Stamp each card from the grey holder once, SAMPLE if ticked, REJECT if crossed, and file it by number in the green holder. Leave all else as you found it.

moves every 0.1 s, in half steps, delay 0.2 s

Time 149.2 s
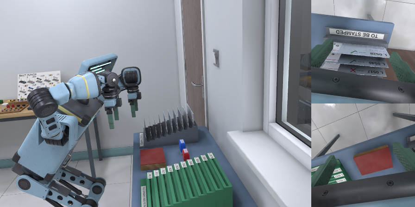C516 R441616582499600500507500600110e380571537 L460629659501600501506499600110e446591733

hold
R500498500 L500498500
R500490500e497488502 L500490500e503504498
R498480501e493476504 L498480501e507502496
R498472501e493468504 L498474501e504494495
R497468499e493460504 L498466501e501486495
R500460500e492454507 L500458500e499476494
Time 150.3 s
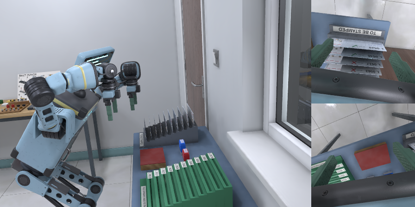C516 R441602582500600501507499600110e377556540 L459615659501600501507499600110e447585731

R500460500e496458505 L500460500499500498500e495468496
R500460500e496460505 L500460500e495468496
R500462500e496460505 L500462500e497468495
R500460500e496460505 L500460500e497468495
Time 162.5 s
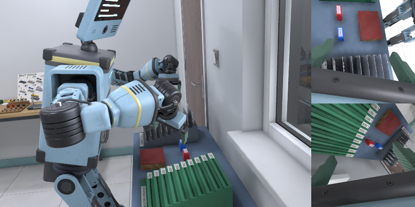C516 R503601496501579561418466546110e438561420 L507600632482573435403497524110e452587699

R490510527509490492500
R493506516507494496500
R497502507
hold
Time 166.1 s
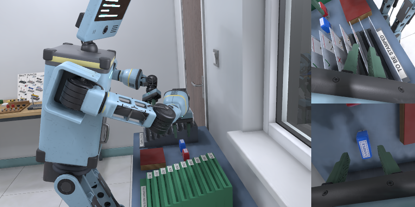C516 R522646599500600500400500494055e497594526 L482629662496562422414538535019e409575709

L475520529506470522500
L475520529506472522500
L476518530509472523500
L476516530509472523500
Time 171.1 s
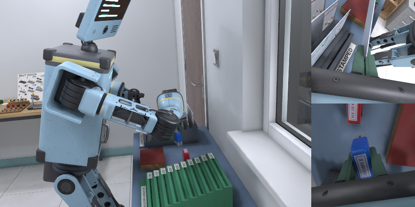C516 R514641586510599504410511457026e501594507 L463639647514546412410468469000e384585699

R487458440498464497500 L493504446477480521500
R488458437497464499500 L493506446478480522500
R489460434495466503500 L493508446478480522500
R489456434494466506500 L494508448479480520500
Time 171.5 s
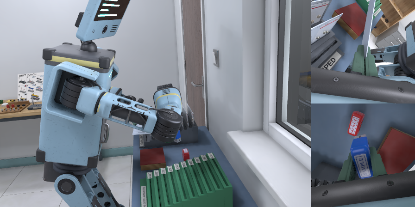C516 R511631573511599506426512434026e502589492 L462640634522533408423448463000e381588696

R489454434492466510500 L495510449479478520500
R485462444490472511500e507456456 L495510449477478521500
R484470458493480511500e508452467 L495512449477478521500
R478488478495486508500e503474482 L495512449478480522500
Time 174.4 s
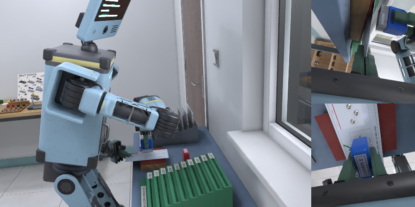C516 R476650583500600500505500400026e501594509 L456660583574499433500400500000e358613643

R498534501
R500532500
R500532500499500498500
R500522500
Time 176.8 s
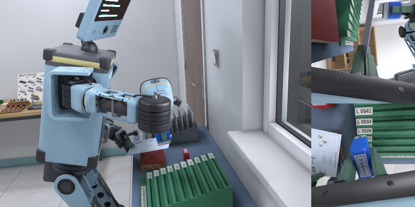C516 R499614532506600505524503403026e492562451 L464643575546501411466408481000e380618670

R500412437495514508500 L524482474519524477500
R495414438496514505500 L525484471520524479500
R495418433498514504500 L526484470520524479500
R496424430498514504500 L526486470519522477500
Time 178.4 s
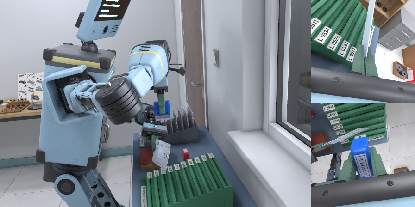C516 R500580503500600500506500400026e472548434 L491635541501549413405473484000e455626656

L542504438522514475500
L540506439520512474500
L531510451514508480500
L520512467509506488500
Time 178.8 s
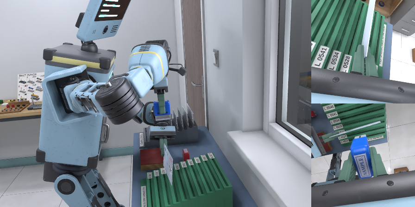C516 R500580503500600500506500400026e472548434 L500636527503563422401494492000e470621640

L510508485506502494500
L504502495
hold
hold
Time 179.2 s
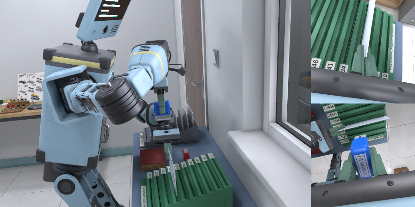C516 R500580503500600500506500400026e472548434 L503638523505567426400500494000e473620634

L501508502499502498500
L504516502
L502520503
L499520503
L499516503
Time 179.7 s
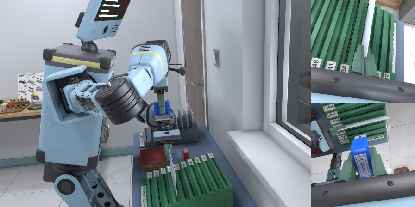C516 R500580503500600500506500400026e472548433 L504640523505566425400501495000e472620635

L499512503502500499500
L498510501504500500500
L499512498507500500500
L500514496505500501500
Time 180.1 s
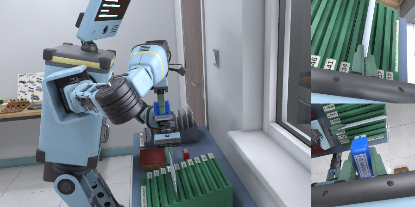C516 R500580503500600500506500400026e472548433 L503643524505567426400501495000e472621635

L501518497504500500500
L501516497
L502510499
L500504500
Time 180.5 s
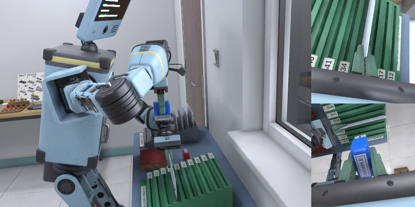C516 R500580503500600500506500400026e472548433 L503647523505570429400501495000e472621633

hold
hold
L500500500501500502512
hold
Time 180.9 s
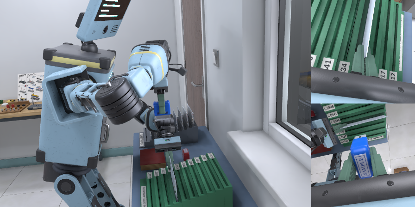C516 R500580503500600500506500400026e472548433 L503648523505570429400502495000e472621633

L500500500
hold
L500490507
L499470522
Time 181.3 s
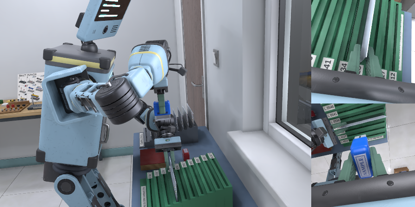C516 R500580503500600500506500400026e472548433 L503648523504570429400501495013e472621633

L499456533
L498450539
L491460547500502496500
L480476561500504493500
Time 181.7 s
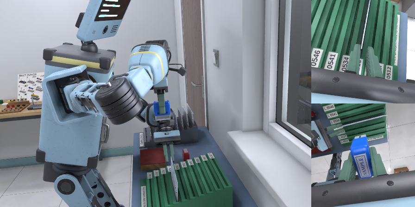C516 R500580503500600500506500400026e472548433 L503639529504570429400501495013e473619639

L473488579499508491506
L473494595497512490500
L481494605496516493500
L494494606495520499500
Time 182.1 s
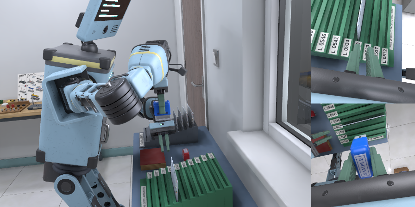C516 R500580503500600500506500400026e472548433 L498636546505569428400508500019e469617656

L507492605495522503500
L519490605494522506500
L525488604493522509500
L529484604493522511500
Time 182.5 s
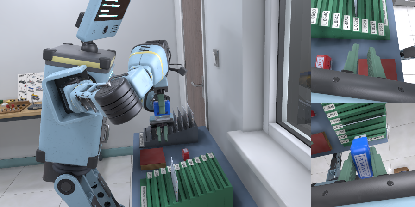C516 R500580503500600500506500400026e472548433 L499634570493566426401507515019e462608677

L531482603493520511500
L532482600494518513500
L529482604496516512500
L525482604496512512500
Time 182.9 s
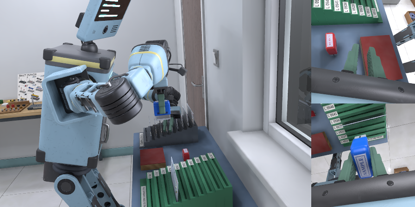C516 R500580503500600500506500400026e472548433 L505630593477561424404500530019e460601686

L519484605498508513500
L512486607501504509500
L501490607501500506500
L489496607503494505500
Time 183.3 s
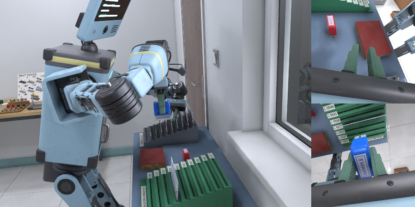C516 R500580503500600500506500400026e472548433 L510626616467557425407493536019e458595691

L479500606504490502500
L468502603506486499500
L458508597507482496500
L449512594508480493500
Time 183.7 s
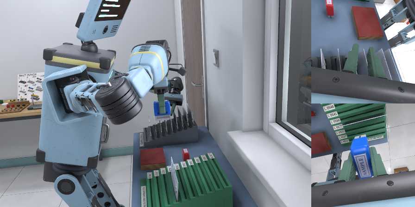C516 R500580503500600500506500400026e472548433 L506626640472559424405491528019e446588701

L444514589508480490500
L439518585509478488500
L435522578509476488500
L433524575509476488500
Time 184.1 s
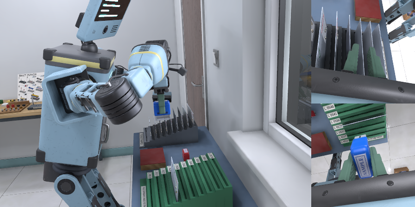C516 R500580503500600500506500400026e472548433 L493630660489565424401497512019e426571710

L441524565509480488500
L455524553506484490500
L473518533503490493500
L489510516
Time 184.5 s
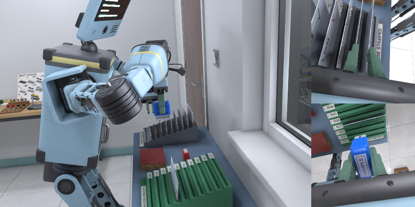C516 R499580503500600500506500400026e472548433 L481635674507569428400506495019e416549711

hold
hold
hold
L502520496501500502500
L501542495
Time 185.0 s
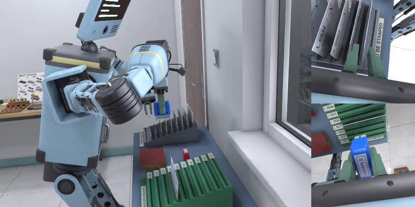C516 R500580503500600500506500400026e472548433 L479636676509569429400507494019e416547711

L500556496501502502500
L500560500
L500552500
L500538500
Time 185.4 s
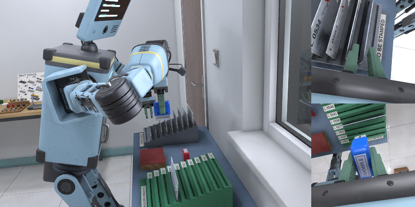C516 R500580503500600500506500400026e472548433 L480646675508570429400506495019e418557712

L500520500
hold
hold
L500500500500500500482
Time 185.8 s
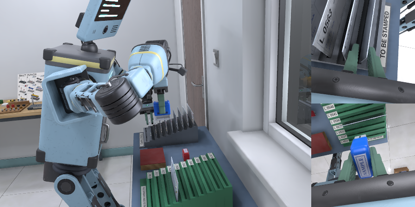C516 R500580503500600500506500400026e472548433 L480652675508570429400506495019e419561712

hold
hold
hold
hold
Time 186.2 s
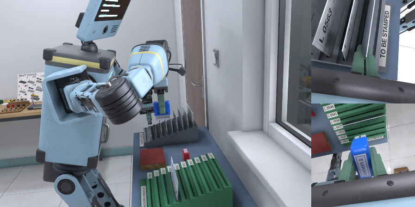C516 R500580503500600500506500400026e472548433 L480652675508570429400506495001e419561712

L500498500
L500494500
L498478501
L497460499
L497454499
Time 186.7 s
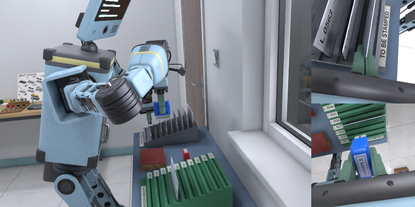C516 R500580503500600500506500400026e472548433 L480650675508570429400506494000e418559712

L497456495499498503500
L493464476499496510500
L488474453500494519500
L483480433499492526500
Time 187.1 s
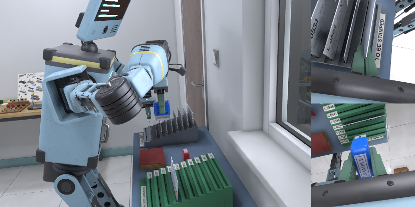C516 R500580503500600500506500400026e472548433 L479641673507570429400502493000e417551712

L480482419498488532500
L478488413497484534500
L478492413494484534500
L479494415492484533500
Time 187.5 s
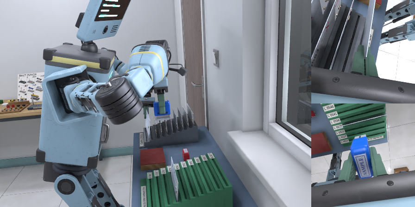C516 R500580503500600500506500400026e472548434 L474637656497570429403480484000e418551712

L480498416491482531500
L483500417488480530500
L484502419488478530500
L483506421487478529500
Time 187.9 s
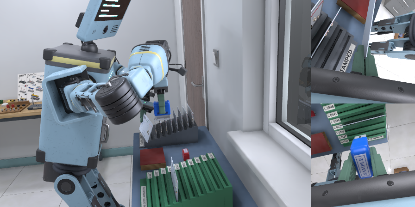C516 R500580503500600500506500400026e472548434 L470636637490563423414456474000e419559712

L483506421486478527500
L485508425485476525500
L486508429484476524500e505542492
L486510434483476522500
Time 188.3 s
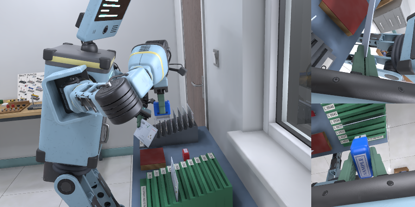C516 R500580503500600500506500400026e472548433 L467638620492553415431436467000e420571711

R499502503 L488512437482474520500
R494514522 L488514442482472520500
R491528543e528498520 L491512445482474517500
R490544564500498500500e547502535 L491512450482474517500
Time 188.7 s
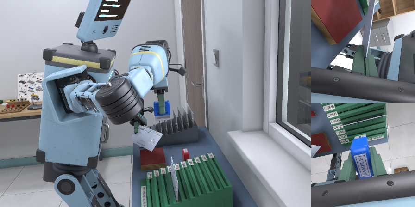C516 R499581505500600500506500400026e474548434 L464640606501540408450421465000e419581708

R489558579501496502500e559512549 L490514452481472516500
R486570583501494502500e564522557 L492516456480470514500
R488574582501494502500e563526563 L494514459480470514500
R487576580501496502500 L492514463482470513500
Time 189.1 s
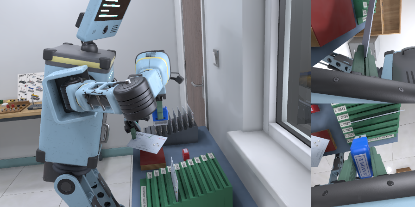C516 R497593521499600500509500400026e486550445 L462643595517527405467411468000e414592704

R484576579502496499500 L492514467481470511500
R482576579502494499500 L493516472481470511500
R479576578503496498500 L493516476480470510500
R479574578503498498500 L495516480482470509500
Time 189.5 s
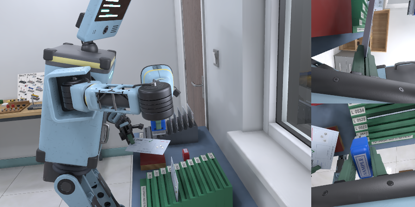C516 R493611538499600500513500401026e499559461 L460647587536516408483404477000e399604694

R474574578 L494516482482468509500
R473570579502500499500 L494516490482468509500
R472568582501502497500 L493518492482468509500
R469566584501504497500 L495518496482468506500
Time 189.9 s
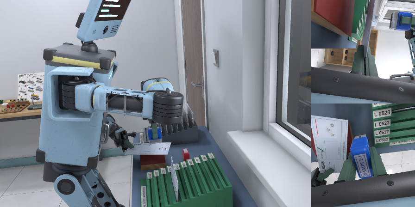C516 R487627556500600501514501401026e505570479 L459650584556507418494401488000e378611677

R469564584502506499500 L496520500484472505500
R472562582500506500500e496540591 L494526501489478504500
R475558575498506501500 L497528502492486502500
R483546557498506501500 L499528503
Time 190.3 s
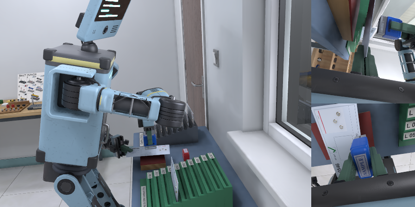C516 R481642574501600501510501400026e506580501 L458655584572500431500400499000e365613659

R490534534498504501500 L500528500500498500500
R497516514500502500500 L502516499
R500504504
R500500500
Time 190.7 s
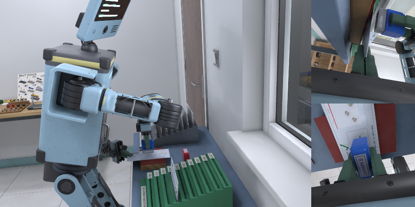C516 R478649583501600500507500400026e504585510 L458660584575499433500400501000e364615655

hold
R500502500
R500514504
R499530510
R498534508500502500500
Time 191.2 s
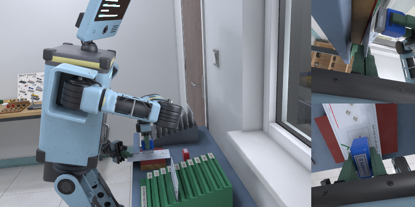C516 R478650583501600500507500400026e504586511 L458660584574499433500400501000e364615655

R499532503
R500532500
R500532500
R500524500
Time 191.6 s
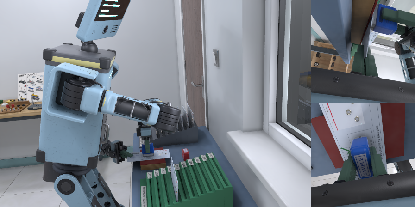C516 R478657585501600500506500400026e502590512 L458660584574499433500400500000e365615655

hold
hold
R500490500
R502468499
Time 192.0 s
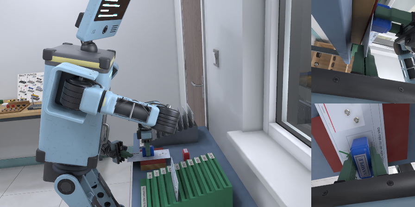C516 R478659585500600500506500400026e502590512 L458660584574499433500400501000e365615655

R501456495502498499500
R505454485502498496500 L500496500
R516450460505494492500 L500482500500502500500
R525450436507490491500 L500464500501504497500
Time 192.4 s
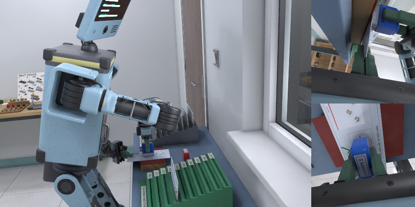C516 R478652584501600500507500400026e504586510 L458660584575499433500400501000e364614655

R530450422507488491500 L502456496502510492500
R534450417505488492500 L503454493503516486500
R535448418502490496500 L508458493508522481500
R535444418502492499500 L512460493509526476500
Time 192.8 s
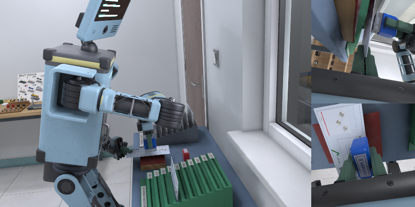C516 R483641569507600506514505401026e506577491 L459652583571497429495400500000e366613662

R533440422498494501500 L513462490508528474500
R531436423497496502500 L514466489509528476500
R528432425498498504500 L516468488511528475500
R524430427496500505500e467444424 L518470487512526474500
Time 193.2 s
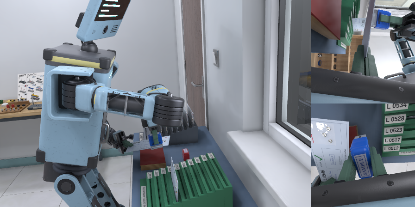C516 R491628552508599507520505402026e502566470 L461643581554491416478403496000e379615674

R521428429496502505500 L520470483512526474500
R517424431496504505500 L523470484512524474500
R513424432494506506500 L525472483513524476500
R507422430494508506500 L527474479515524475500
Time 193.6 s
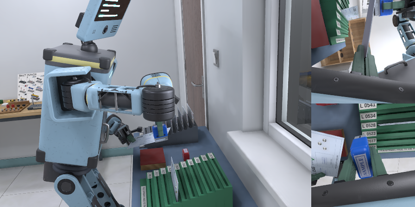C516 R496612536504600505519504402026e494555454 L465637578535491407458410493000e396616682

R505422430496510505500 L531474477514524473500
R505424430498512504500 L532474476515522475500
R504428428497512502500 L534476475517522474500
R503432426498510501500e441476456 L539476472517520474500
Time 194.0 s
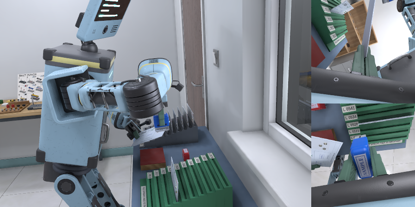C516 R498594520501600501513501401026e483548442 L471631573516497401439421493000e416616687

R505448434498506501500 L542476468517520474500
R508464447 L544478464519518473500
R506482471 L547482462520518472500
R504494491 L551482460521518473500
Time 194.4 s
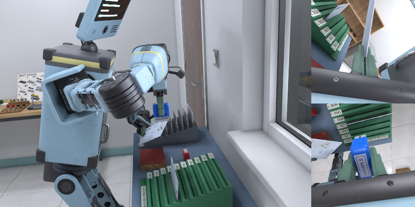C516 R499581505500600500506500400026e472545434 L479626567501509400423436494000e438614685

L554484458521514473500
R501500502500502500500 L558486453521514473500
L560490448523512472500
L562494444523510472500
